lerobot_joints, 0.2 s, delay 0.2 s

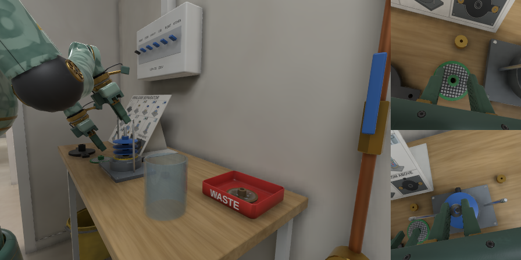R joints 32 7 -63 108 44 -125 -73, 413 3 176, 53 0 -85, 0 -100 0, 19. L joints 56 39 -109 113 34 -83 -54, 374 162 56, 52 0 -85, 0 -100 0, 38. Torso joints 448. Base. Camera 177 -655 240, 63 77 -14, 78 -63 3
{"right_j1.pos": 32.1, "right_j2.pos": 7.2, "right_j3.pos": -62.5, "right_j4.pos": 108.1, "right_j5.pos": 44.4, "right_j6.pos": -124.6, "right_j7.pos": -73.5, "right_grip.pos": 17, "left_j1.pos": 56.3, "left_j2.pos": 39.3, "left_j3.pos": -109.4, "left_j4.pos": 112.9, "left_j5.pos": 33.5, "left_j6.pos": -82.7, "left_j7.pos": -54.4, "left_grip.pos": 34, "t1.pos": 448.3, "forward.pos": 0.0, "left.pos": 0.0, "turn_left.pos": 0.0}

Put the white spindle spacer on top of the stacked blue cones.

{"right_j1.pos": 32.2, "right_j2.pos": 7.8, "right_j3.pos": -63.6, "right_j4.pos": 107.0, "right_j5.pos": 43.2, "right_j6.pos": -122.1, "right_j7.pos": -73.8, "right_grip.pos": 0, "left_j1.pos": 56.3, "left_j2.pos": 39.2, "left_j3.pos": -109.4, "left_j4.pos": 112.9, "left_j5.pos": 33.5, "left_j6.pos": -82.7, "left_j7.pos": -54.4, "left_grip.pos": 34, "t1.pos": 448.3, "forward.pos": 0.0, "left.pos": -0.1, "turn_left.pos": 0.0}
